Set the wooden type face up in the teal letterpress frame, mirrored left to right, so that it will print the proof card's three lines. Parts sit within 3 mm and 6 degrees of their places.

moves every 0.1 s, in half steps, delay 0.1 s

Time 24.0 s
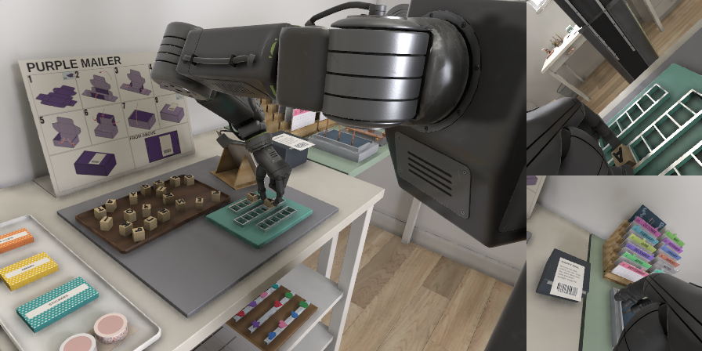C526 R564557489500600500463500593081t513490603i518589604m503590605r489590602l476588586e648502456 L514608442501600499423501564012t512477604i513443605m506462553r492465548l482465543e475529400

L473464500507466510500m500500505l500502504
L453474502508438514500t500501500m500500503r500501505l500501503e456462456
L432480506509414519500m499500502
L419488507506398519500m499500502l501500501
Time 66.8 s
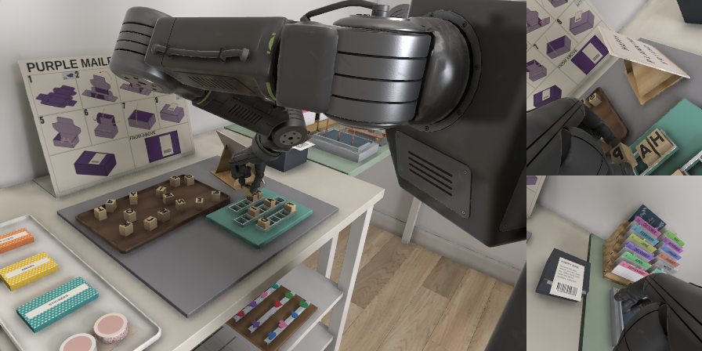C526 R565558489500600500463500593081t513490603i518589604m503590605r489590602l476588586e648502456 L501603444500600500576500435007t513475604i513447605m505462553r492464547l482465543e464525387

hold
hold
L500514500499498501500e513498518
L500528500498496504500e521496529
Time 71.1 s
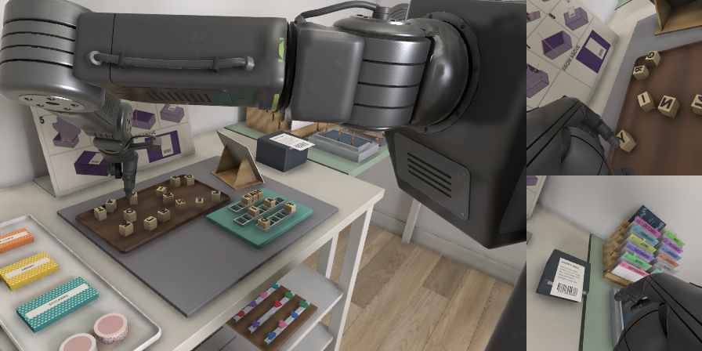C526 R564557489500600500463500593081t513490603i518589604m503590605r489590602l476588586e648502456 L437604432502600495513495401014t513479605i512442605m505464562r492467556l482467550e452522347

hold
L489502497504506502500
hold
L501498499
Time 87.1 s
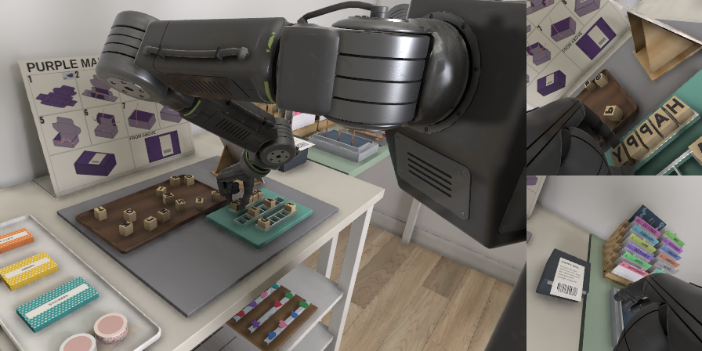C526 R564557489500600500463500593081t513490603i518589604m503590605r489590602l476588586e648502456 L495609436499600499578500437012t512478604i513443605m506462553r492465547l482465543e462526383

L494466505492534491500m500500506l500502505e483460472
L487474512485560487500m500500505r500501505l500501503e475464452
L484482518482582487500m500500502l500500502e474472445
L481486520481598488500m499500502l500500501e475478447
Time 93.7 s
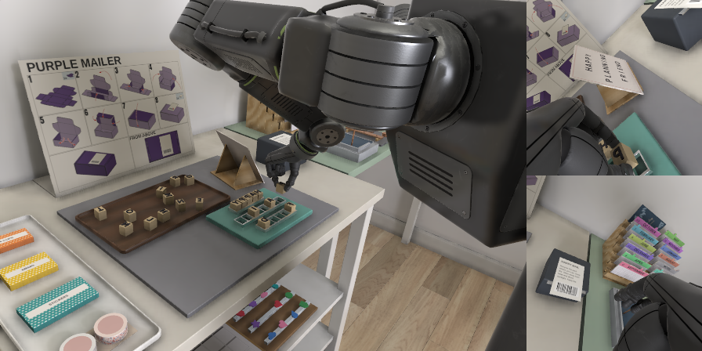C526 R565557489500600500463500593081t513490603i518589604m503590605r489590602l476588586e648502456 L520603450500600500577500436008t512475604i513448605m505462553r491464547l482465543e482518406

hold
L500514497500500503500e515498511
L500528497498498504500e526500519
L500534497e530498521
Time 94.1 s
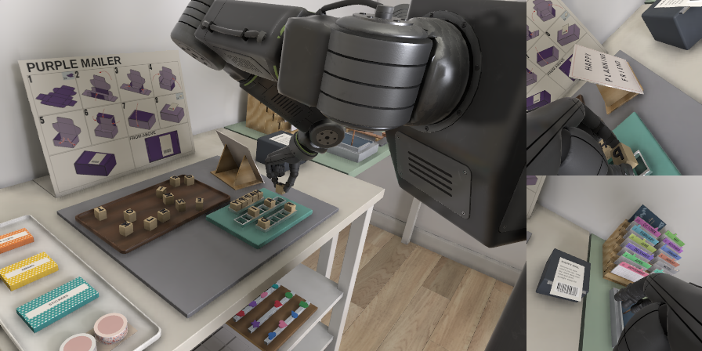C526 R564557489500600500463500593081t513490603i518589604m503590605r489590602l476588586e648503456 L520604450500600500577500437008t512475604i513448605m505462553r491464547l482465543e482518407

L500528497e528500518
L500522497e521498514
L500518497e519498512
Le514494509
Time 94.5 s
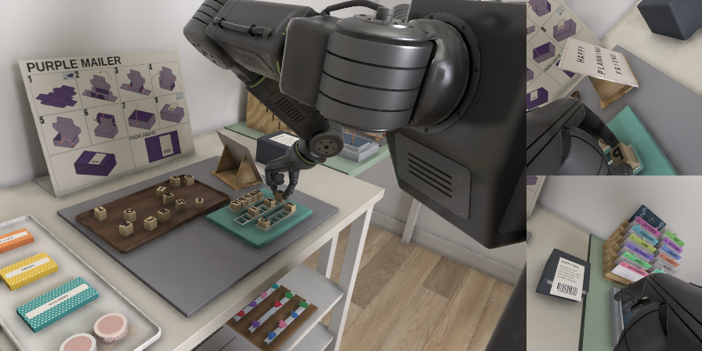C526 R564557489500600500463500593081t513490603i518589604m503590605r489590602l476588586e648503456 L520609450498600499578501437008t512475604i513448605m505462553r491464547l482465543e486517410

hold
hold
hold
hold
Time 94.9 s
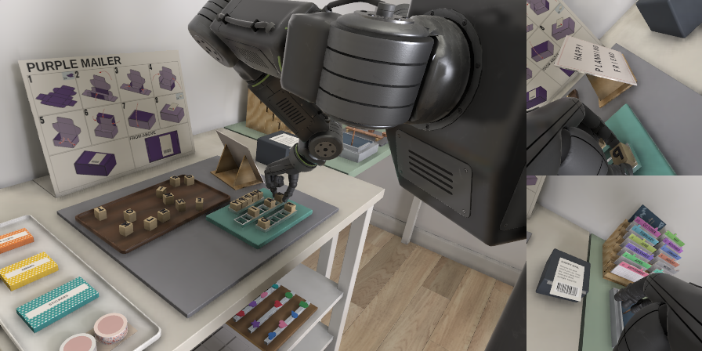C526 R564557489500600500463500593081t513490603i518589604m503590605r489590602l476588586e648502456 L520610450498600499578501437008t512475604i513448605m505462553r491464547l482465543e488516411

Lt501491498i501508498
Lt500497499i500503499
Lt500501500i500499500
L499498499t500502500i500499500
L499496499t500502500i500499500
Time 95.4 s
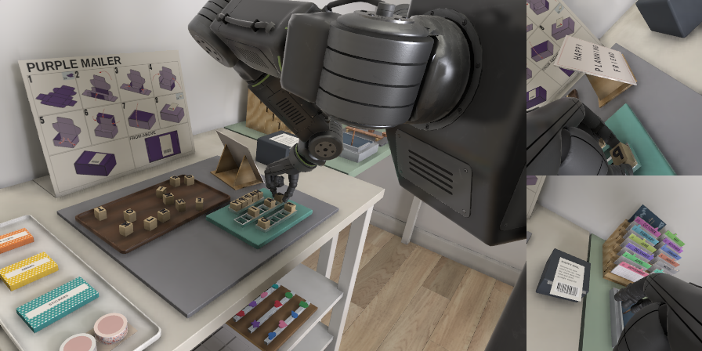C526 R564557489500600500463500593081t513490603i518589604m503590605r489590602l476588586e648502456 L520610450498600499578501437009t512476604i513446605m505462553r491464547l482465543e488516411

L499492499t500502500i500498500
L500480497t500502500
L497466497499502499500i500498500m500500502r500500501l500500501
L479462489495512494500i500498500m500500505r500501504l501502504
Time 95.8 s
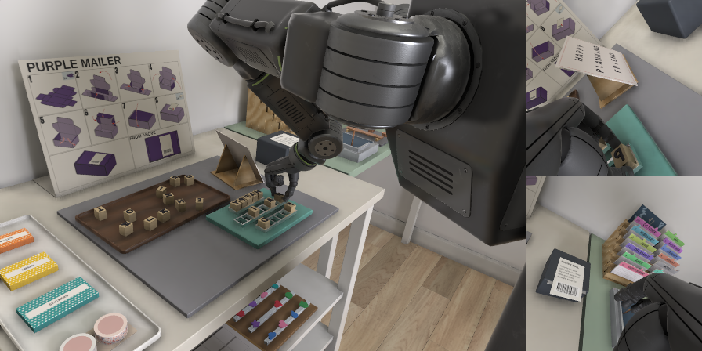C526 R564557489500600500463500593081t513490603i518589604m503590605r489590602l476588586e648502456 L520609450498600499578501437012t512478604i513445605m505462553r491464547l482465543e488516411

L454466480489526488500r500501503l500501503
L418474461482548484500m500501503r500501505l501502504e395466407
L389482445480566481500t501500500m500502504r500501504l500501503e363488357
L371488434481578485500r500501504e354514321
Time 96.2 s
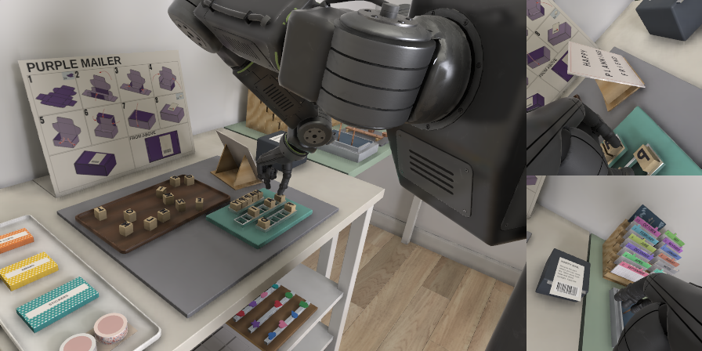C526 R565558489500600500463500593081t513490603i518589604m503590605r489590602l476588586e648502456 L514604447503600494570494429014t512479604i513442605m505462557r491466551l482466547e479510404

L364492429485584489500m500501503r500500502e368534298
L360496428492586494500m500500502l501500501e398540295
L359500426497588497500r500500501e429546302
L359498426504588499500m500499501e454540314
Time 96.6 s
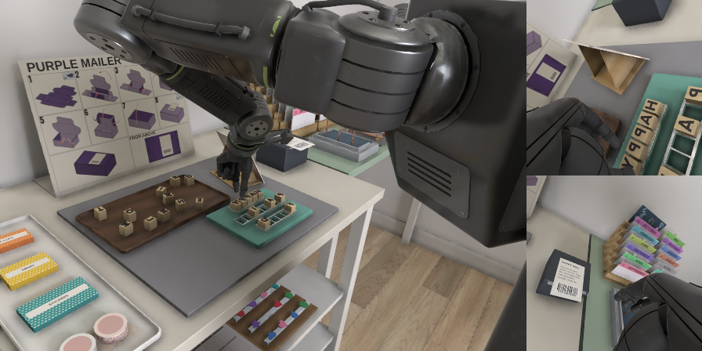C526 R564557489500600500463500593081t513490603i518589604m503590605r489590602l476588586e648503456 L494602436505598482532481407013t513479604i513442605m505464561r491466555l482467549e457513374

L360498425510588499500e477534336
L366502428516582499500e491526364
L373506433521576497500e502524392
L389512442524566494500e506526424
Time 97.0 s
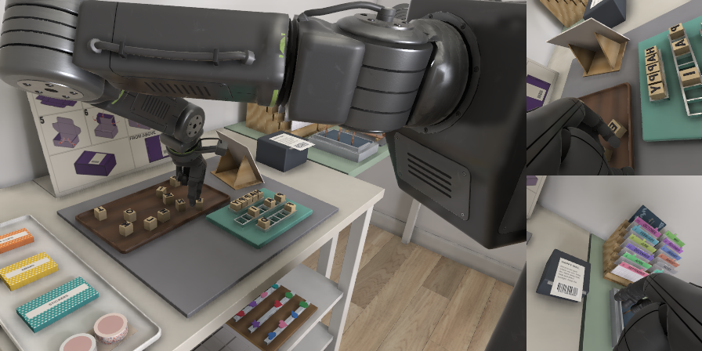C526 R564557489500600500463500593081t513490603i518589604m503590605r489590602l476588586e648503456 L471602425499599484485484402014t513479604i513442605m506464562r491466556l482467550e451519346

L408516454526554493500e505522455
L438516468523540492500
L465510483
hold
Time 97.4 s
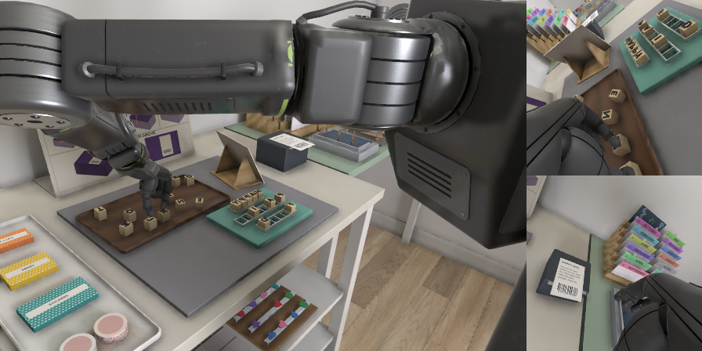C526 R564557489500600500463500593081t513490603i518589604m503590605r489590602l476588586e648503456 L455605417500600496455496411014t513479604i513442605m505464562r491466556l482467550e452523336

hold
L501498499501502501500
hold
hold
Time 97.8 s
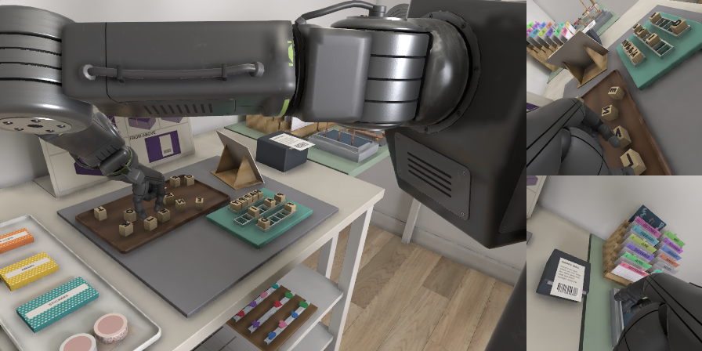C526 R564557489500600500463500593081t513490603i518589604m503590605r489590602l476588586e648503456 L453606416500600500451500413014t513479604i513442605m505464562r491466556l482467550e452523336

hold
hold
hold
L506496500
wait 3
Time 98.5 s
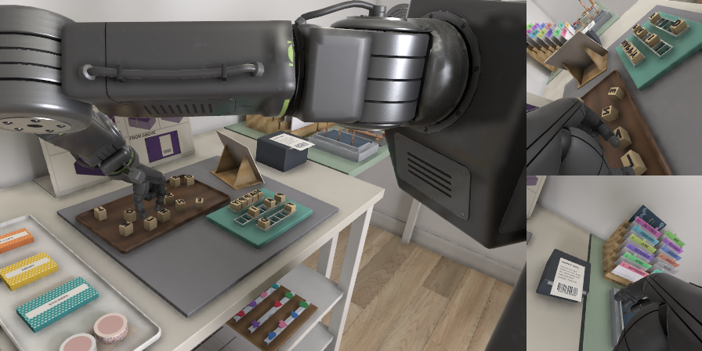C526 R564557489500600500463500593081t513490603i518589604m503590605r489590602l476588586e648503456 L454606416500600500450500413014t513479604i513442605m505464562r491466556l482467550e452523336

L501512499
L500526500500498500500
L500532500
L500528500
L501518499
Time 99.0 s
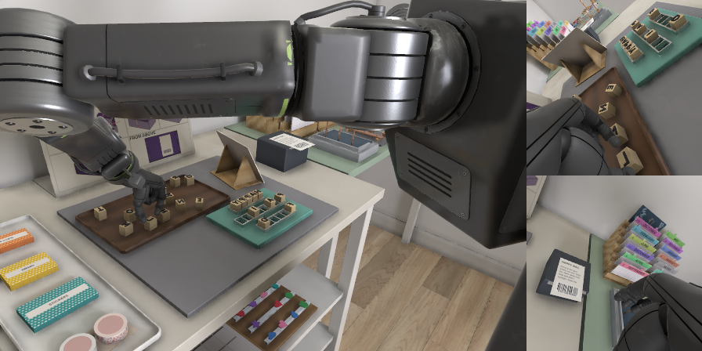C526 R564557489500600500463500593081t513490603i518589604m503590605r489590602l476588586e648503456 L453609416500600500451500413014t513479604i513442605m505464562r491466556l482467550e452524337

hold
hold
hold
hold
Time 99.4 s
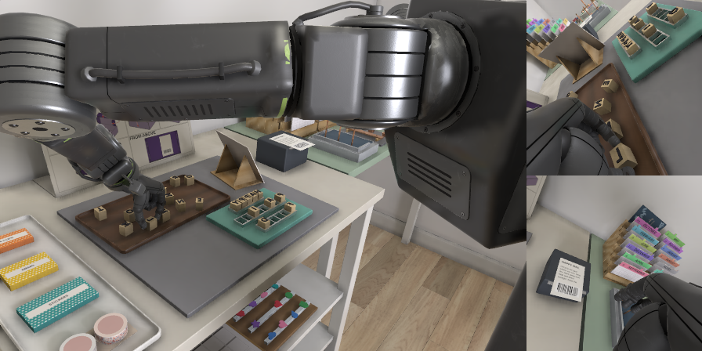C526 R564557489500600500463500593081t513490603i518589604m503590605r489590602l476588586e648503456 L453611416500600500451500413014t513479604i513442605m506464562r491466556l482467550e452525338

Lt500496500i500505500
hold
Lt500496500i500506500
Lt500496500i501506500
L501496499t500497499i501505498
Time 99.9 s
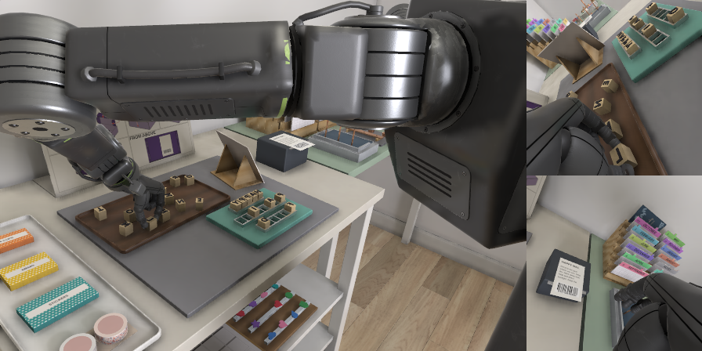C526 R564557489500600500463500593081t513490603i518589604m503590605r489590602l476588586e648503456 L453611416500600500451500413009t513476604i513446606m506464562r491466556l482467550e452525338

Lt500493498i501509497m500500498r500500498l500500499
L501490499t501488496i502512495m500500497l500500498
L503480500i501510497r500500497
L503466500t501488497i502511497m500500497l501500498
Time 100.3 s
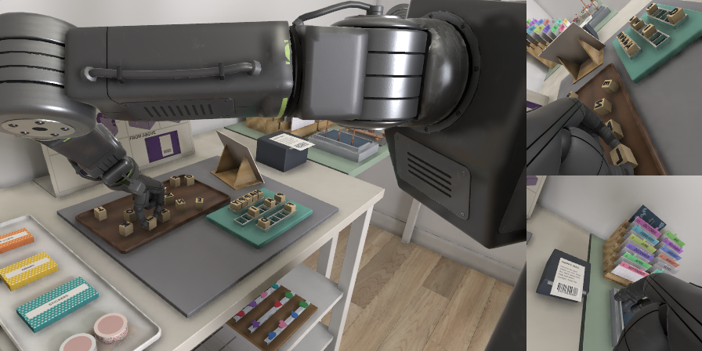C526 R564557489500600500463500593081t513490603i518589604m503590605r489590602l476588586e648503456 L453611416500600500451500413007t513476604i513448605m506463560r491467554l482467548e452525338

L506454500499498501500r500500498l501499498
L527450508490486504500m500500497r500500498
L551454523483472508500
L581464537477452508500m500500497r500500498l500500498
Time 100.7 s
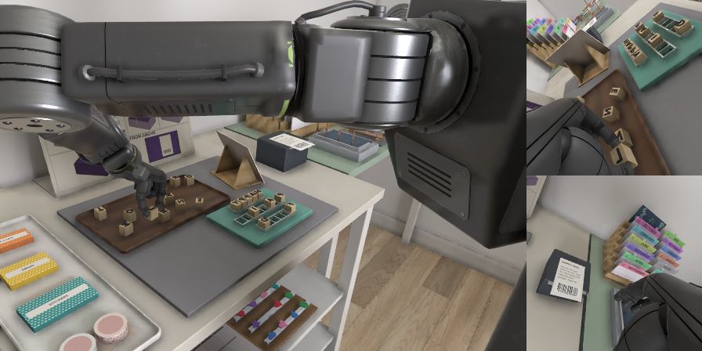C526 R564557489500600500463500593081t513490603i518589604m503590605r489590602l476588586e648503456 L455604417499600497454497411007t513475604i513448606m506463557r492466551l483466546e452523335

L603474549477438508500
L619482559479424506500
L636488568486412505500m500499498r500499498l500499498
L650490574493402504500
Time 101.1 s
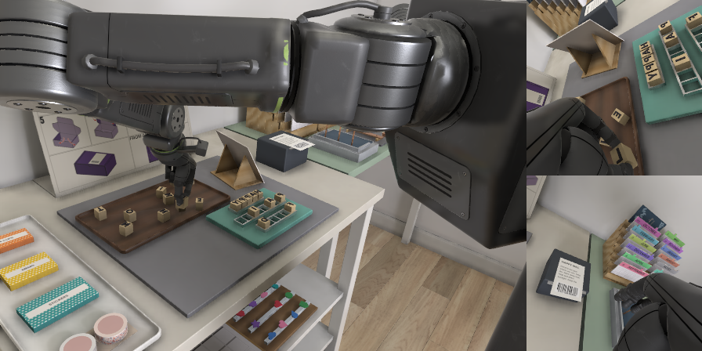C526 R564557489500600500463500593081t513490603i518589604m503590605r489590602l476588586e648503456 L471601424499598482485482403007t513475604i513448606m506463554r492467550l482466544e452521342

L658492577503396503500
L664496577511394503500
L667500575521394508500t502489497r500499499e574536698
L661506569525400512500e610500720
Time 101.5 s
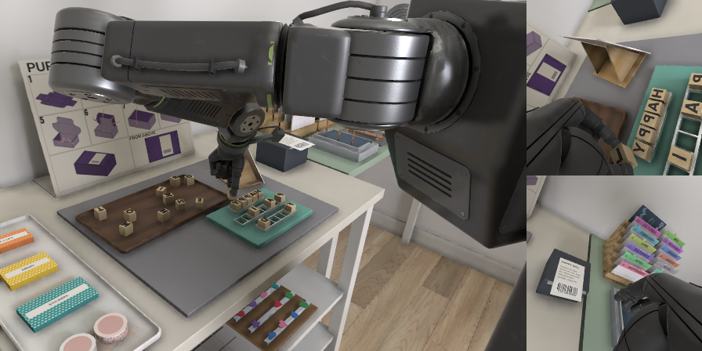C526 R564557489500600500463500593081t513490603i518589604m503590605r489590602l476588586e648503456 L496600436506598482539481410008t513475604i513448606m506462553r492466548l482465543e454524365

L634512554528418518500e633450712
L592514538523442519500e635430672
L547508519516466515500e596440604
L518502508e552464550
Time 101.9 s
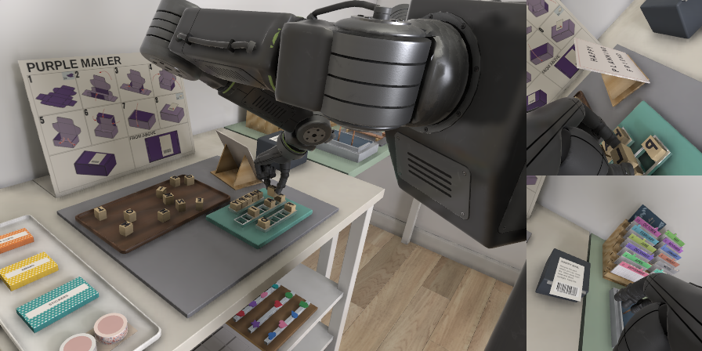C526 R565557489500600500463500593081t513490603i518589604m503590605r489590602l476588586e648503456 L516603445502600497574496433008t514475604i514448606m506462553r492465548l482465543e472521398

hold
hold
hold
hold
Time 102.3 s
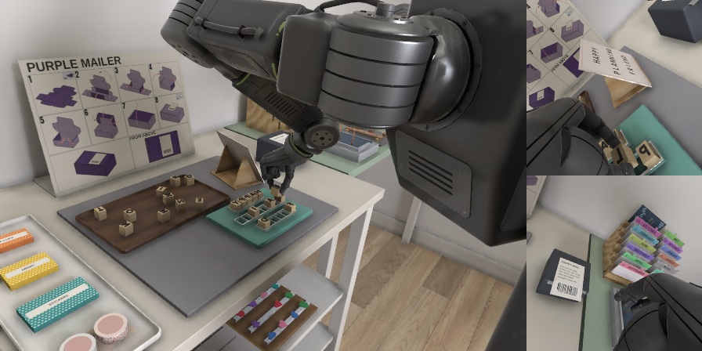C526 R564557489500600500463500593081t513490603i518589604m503590605r489590602l476588586e648502456 L517603446500600500577500437008t514475604i514448606m506462553r492465547l482465543e479517404

hold
hold
L499500496
hold
hold
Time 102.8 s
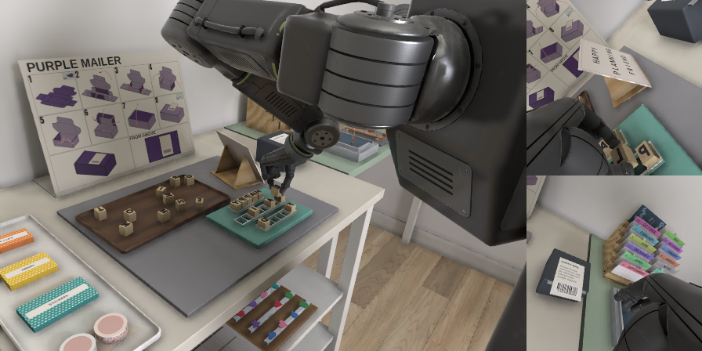C526 R564557489500600500463500593081t513490603i518589604m503590605r489590602l476588586e648502456 L517603446500600500577500437008t514475604i514448606m506462553r492465547l482465543e479517404

hold
L499514499500500503500e512496510
L500526500498500504500e527500521
L500530500e527504521
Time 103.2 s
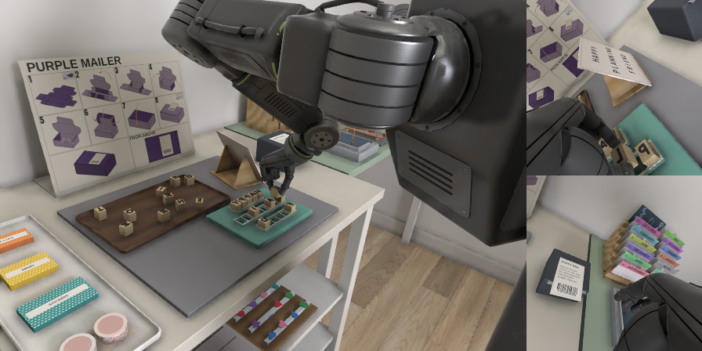C526 R564557489500600500463500593081t513490603i518589604m503590605r489590602l476588586e648502456 L517604446500600499577500437008t514475604i514448606m506462553r492465547l482465543e479517405

L500526500500500503500e519506515
L500520497
L500518497
hold
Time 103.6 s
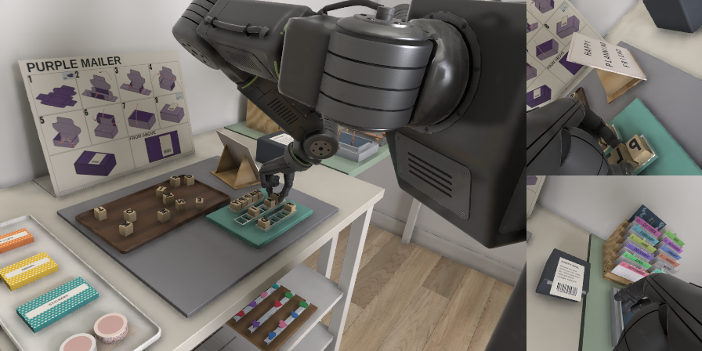C526 R564557489500600500463500593081t513490603i518589604m503590605r489590602l476588586e648503456 L517608446498600499577501437008t514475604i514448606m506462553r492465547l482465543e483517407

L499506499
hold
hold
hold
Lt501491497i501509497r500499499
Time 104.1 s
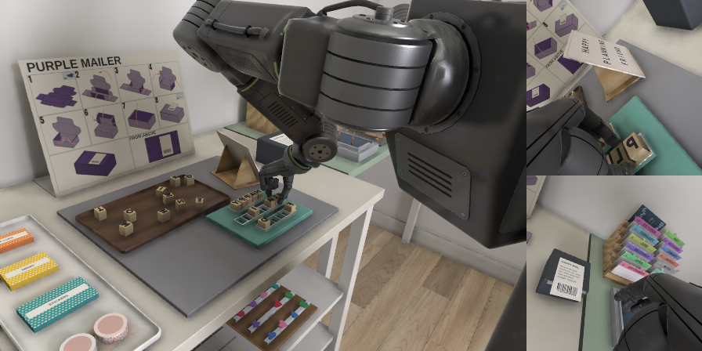C526 R564557489500600500463500593081t513490603i518589604m503590605r489590602l476588586e648503456 L517610446498600499577501437008t514475604i514448606m506462553r492465547l482465543e483518407

Lt500497499i500503499r500499500
Lt500501500i500499500r500501500
L501498499t500501500i500499500r500501500
L501496499t500502500i500498500
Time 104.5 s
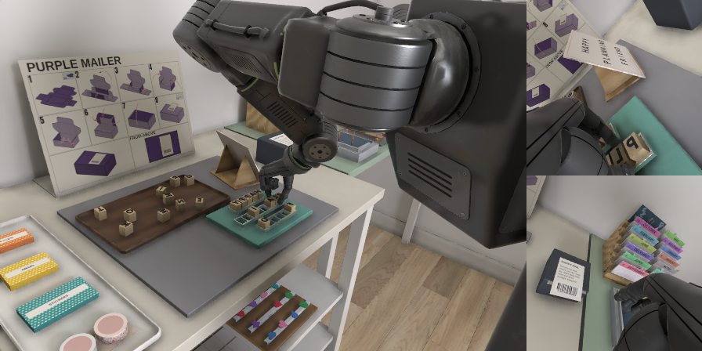C526 R564557489500600500463500593081t513490603i518589604m503590605r489590602l476588586e648503456 L517610446498600499577501437010t513477604i513446606m506462553r492465547l482465543e483518407

L500492497t500502500i500498500
L500478497t500503500i500497500e506476503
L496466496t500501500i500497500m500501503r500500502l500501502e510454505
L478462493500504500500m500501506r500501503l500501505e491450490
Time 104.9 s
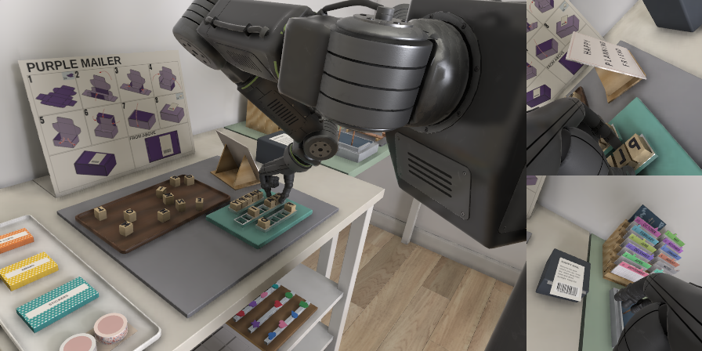C526 R564557489500600500463500593081t513490603i518589604m503590605r489590602l476588586e648503456 L517609446498600499577501437013t513479604i513444606m506462553r492465547l482465543e483517407

L449466489500508500500m500502506r500501506l500501504
L406474481500516500500m500500505
L369482473500524497500t499500500m500500504l500500501e390490387
L346488468500528497500r500500502l500500501e368518345
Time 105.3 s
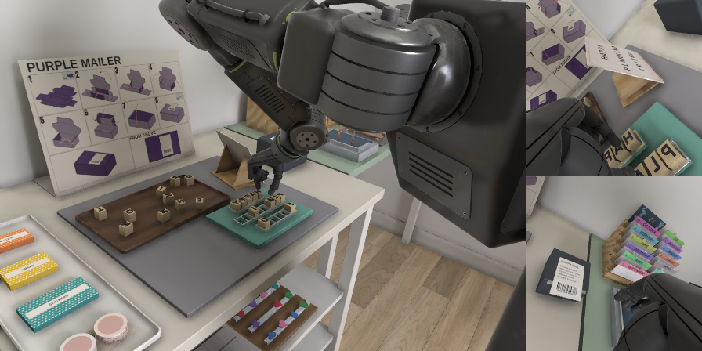C526 R565557489500600500463500593081t513490603i518589604m503590605r489590602l476588586e648503456 L511603445498600499575501434013t513479604i513442606m506464559r492466553l482467547e479510403

L334496465500530497500i499500500r500500502l500500501e372546316
L330502463501530499500l501501502e393560305
Re499506501 L333510464503530500500e425562316
L357516469503524500500l500500501e455554354
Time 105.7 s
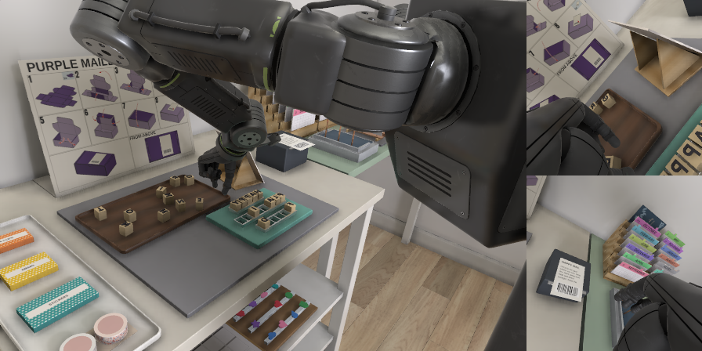C526 R564557489500600500463500593081t513490603i518589604m503590605r489590602l476588586e648502456 L482603440501600499562499421014t512479604i512442606m506464562r492466555l482467549e458514377

L391520476501518501500l500500501e477542401
L434518485e489522447
L468512492501506501500
hold
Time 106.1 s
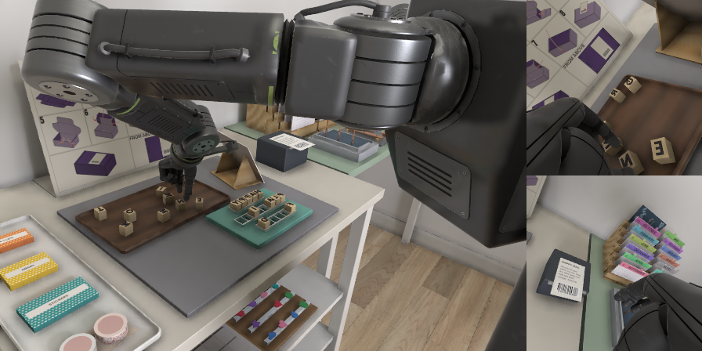C526 R564557489500600500463500593081t513490603i518589604m503590605r489590602l476588586e648503456 L466606436500600500553499415014t512479604i512442606m506464562r492466555l482468550e453521358

hold
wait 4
L503498500
hold
hold
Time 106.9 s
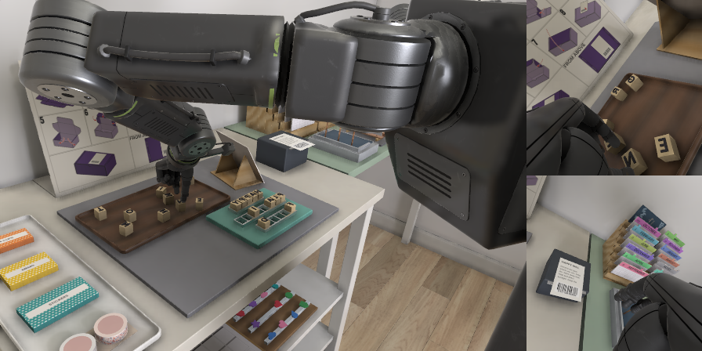C526 R564557489500600500463500593081t513490603i518589604m503590605r489590602l476588586e648503456 L465606436500600500553500415014t512479604i512442606m506464562r492466555l482468550e452522356

L503498500
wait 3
L502512496
L502524496
L502530496
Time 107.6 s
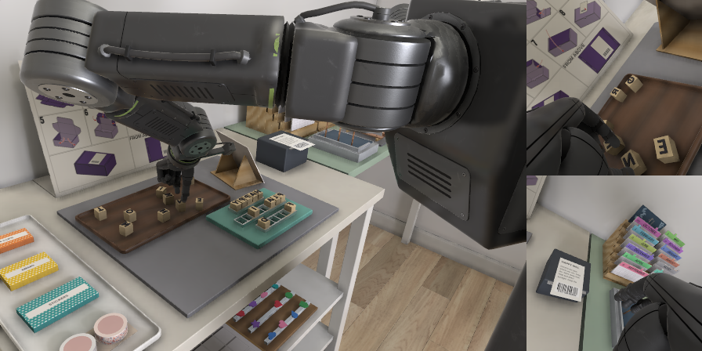C526 R564557489500600500463500593081t513490603i518589604m503590605r489590602l476588586e648503456 L465606437500600500553500415014t512479604i512442606m506464562r492466555l482468550e452522357

L501528499
L501518499
hold
hold
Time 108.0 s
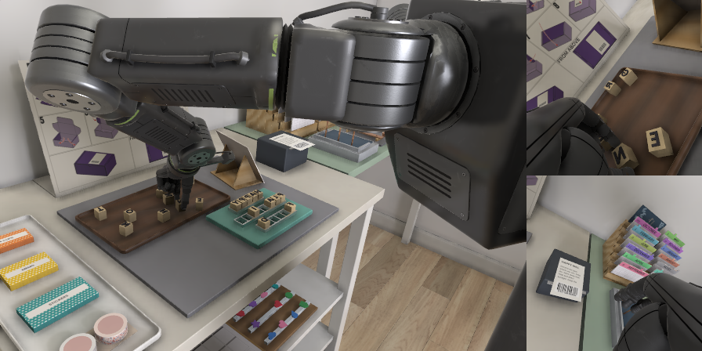C526 R564557489500600500463500593081t513490603i518589604m503590605r489590602l476588586e648503456 L465611436500600500553500415014t512479604i512442606m506464562r492466555l482468550e453524358

hold
hold
Lt500496500i500506500
hold
Lt500496500i501507499
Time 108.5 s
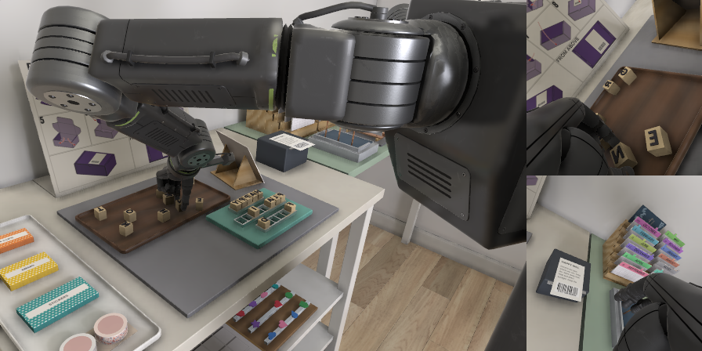C526 R564557489500600500463500593081t513490603i518589604m503590605r489590602l476588586e648503456 L465611436500600500553500415013t512479604i512443606m506464562r492466555l482468550e453524358

Lt500496500i501505499
L501496499t501497499i501506498
Lt501492498i501509498m500500498r500500498l500499498
L501490499t501488496i502513496m500500497l501500498
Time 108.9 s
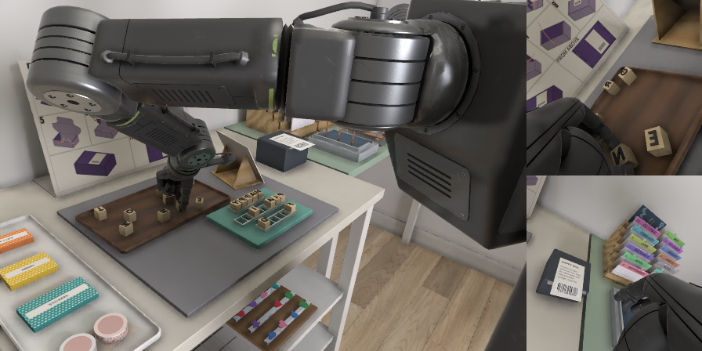C526 R564557489500600500463500593081t513490603i518589604m503590605r489590602l476588586e648503456 L465611436500600500553500415008t513477605i513447605m506464562r492466555l482468550e453524358

L501482499i502512496r500500497l501500498
L501466499t501488496i502512496m500500497l501500498
L504454499t501488497r500500498
L523450501499496501500m500500497r500500498l500500498
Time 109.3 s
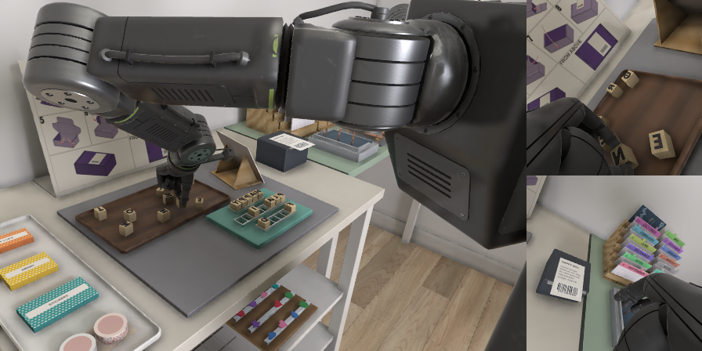C526 R564557489500600500463500593081t513490603i518589604m503590605r489590602l476588586e648503456 L465608436500600500553500415007t513476604i513448605m506464558r492466552l483467547e453524357

L547454500499490501500
L585462503500482500500m500500497r500500498l500500498e507490543
L619472505500476500500e515500573
L640482507500472500500m500500498r500500498l500499498e527506603
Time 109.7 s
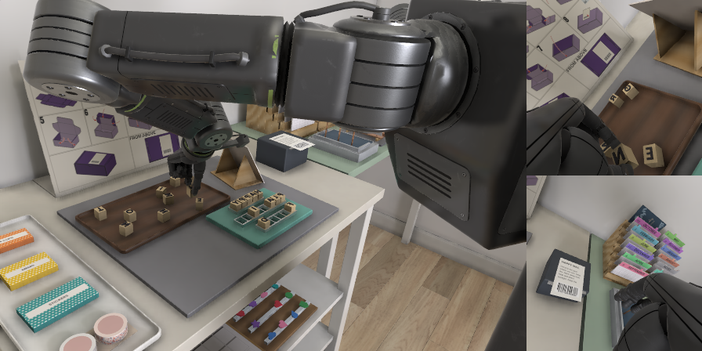C526 R564557489500600500463500593081t513490603i518589604m503590605r489590602l476588586e648503456 L471602437500600500557500417007t513476604i513448605m506464556r492467551l482467546e453521358

L650492506500472500500e539518619
L653502506500472500500e558504642
L650506506500472500500m500499499r499499499l500499499e585472666
Re499504501 L624512505500476500500e596452657
